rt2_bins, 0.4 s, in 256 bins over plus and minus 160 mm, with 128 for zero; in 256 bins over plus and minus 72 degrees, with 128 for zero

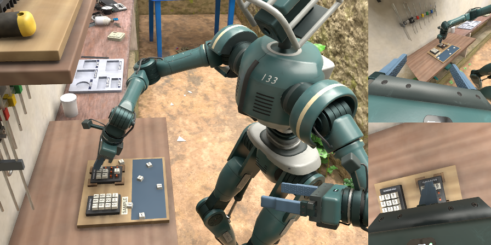R 585 -161 70, 40 -17 -90, -39 -92 0, 0. L 355 388 357, 52 -80 -30, -82 -37 -44, 110. Base. Camera 766 733 900, -39 -70 -60, -88 47 3

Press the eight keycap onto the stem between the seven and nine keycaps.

0 129 128 118 128 128 128 254 128 128 128 128 128 128 0 128 128 128
